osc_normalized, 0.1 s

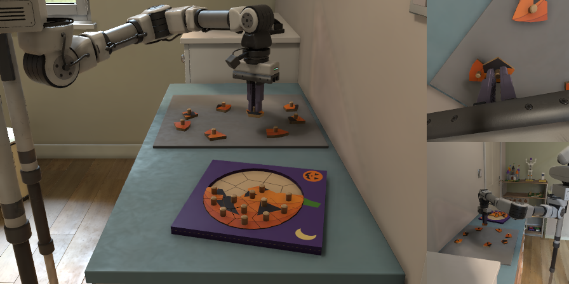R 738 -120 865, 0 0 -100, -65 76 0, 10. Base. Camera 342 -1174 1229, 24 89 -38, 96 -26 -1

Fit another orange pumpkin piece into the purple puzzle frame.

[-0.068, -0.135, -0.001, -0.001, 0.002, -0.109, 1.00, 0.000, 0.000, 0.000]
